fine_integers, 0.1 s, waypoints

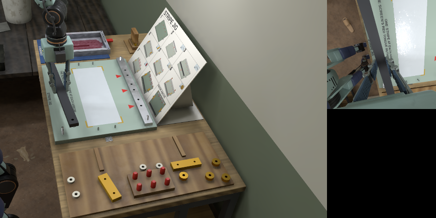R 335 112 103, 0 -1 -100, 100 10 0, 29. Base. Camera 241 -1023 943, 32 71 -63, 94 -32 12
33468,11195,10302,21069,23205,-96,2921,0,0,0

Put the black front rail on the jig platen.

32383,12612,9849,21724,22703,-79,52,14,-9,1
